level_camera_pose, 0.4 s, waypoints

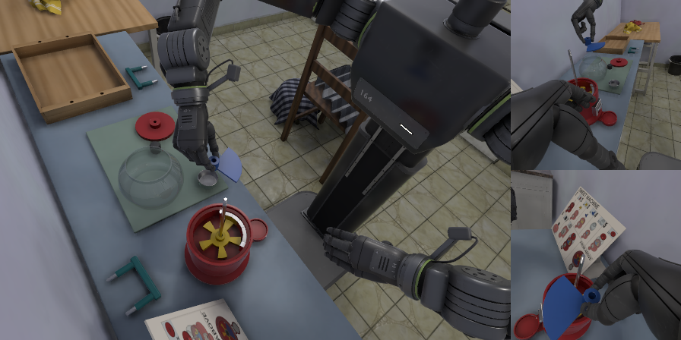R -9 464 345, 40 91 -7, -19 0 -98, 8, tips 13 24 104, 13 51 106, 6 37 53, -8 36 47, -18 35 42. L 265 487 212, 12 82 56, 98 0 -22, 81, tips 13 10 103, 18 -89 104, 3 -90 105, -11 -90 102, -24 -88 86. Base. Camera 1528, 13 80 58, 99 -16 0
R498616336540591493481500402008t500500500i500500500m500500500r500500500l500500500 L566622303512582556598500478081t500500500i500500500m500500500r500500500l500500500 B500500500

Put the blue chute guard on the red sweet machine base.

R504609317541591504510499401000t502518494i503481493m500499500
